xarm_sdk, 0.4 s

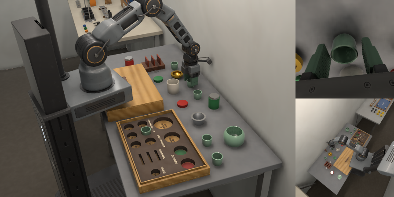R 555 -30 835, 0 0 -100, -9 -100 0, 55. Base. Camera -351 -1250 1725, 39 74 -55, 86 -51 -7
arm.set_servo_cartesian([555.4, -30.2, 835.1, 179.9, 0.1, -5.3])
arm.set_gripper_position(501)
base.move(0.0, 0.0, 0.0)

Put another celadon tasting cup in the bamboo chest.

arm.set_servo_cartesian([555.5, -30.3, 834.8, 179.9, 0.1, -5.3])
arm.set_gripper_position(338)
base.move(0.1, 0.0, 0.0)
